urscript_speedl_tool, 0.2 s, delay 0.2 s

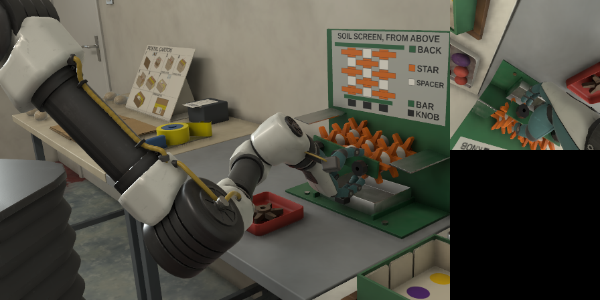R 234 359 967, 82 0 57, -7 99 11, 46, tips 15 16 124, 24 77 126, 6 77 125, -10 41 60, -22 40 54. Base. Camera 480, -2 30 95, 100 8 0

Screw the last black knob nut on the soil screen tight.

speedl(in_tool([-0.062, -0.025, 0.002, 0.00, 0.00, 0.00]), a=5)
rq_move(135)
set_thumb([0.000, 0.000, 0.000])
set_index([0.000, 0.000, 0.000])
set_middle([0.000, 0.000, 0.000])
set_ring([0.000, -0.001, 0.008])
set_little([-0.001, 0.001, 0.006])
set_base([0.000, 0.000, 0.00])
